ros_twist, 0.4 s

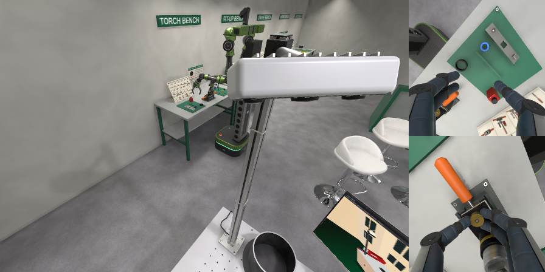R 440 36 870, 0 0 -100, -88 47 0, 13, tips 0 -18 143, 12 14 146, -12 12 145. L 411 403 975, 0 0 -100, 76 65 0, 62, tips 0 40 146, 12 -39 147, -12 -39 147. Base. Camera -1057 2017 1866, 51 -62 -59, -77 -64 1

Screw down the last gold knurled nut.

right_twist: {linear: {x: 0.000, y: 0.000, z: 0.000}, angular: {x: 0.00, y: 0.00, z: 0.00}}
right_gripper: {position: 0.021}
right_thumb: {thumb_x: 0.000, thumb_y: -0.042, thumb_z: 0.013}
right_index: {index_x: 0.000, index_y: 0.040, index_z: 0.013}
right_middle: {middle_x: 0.000, middle_y: 0.035, middle_z: 0.011}
left_twist: {linear: {x: 0.000, y: 0.000, z: 0.000}, angular: {x: 0.00, y: 0.00, z: 0.00}}
left_gripper: {position: 0.062}
left_thumb: {thumb_x: 0.000, thumb_y: 0.000, thumb_z: 0.000}
left_index: {index_x: 0.000, index_y: 0.000, index_z: 0.000}
left_middle: {middle_x: 0.000, middle_y: 0.000, middle_z: 0.000}
cmd_vel: {linear: {x: 0.000, y: 0.000}, angular: {z: 0.000}}
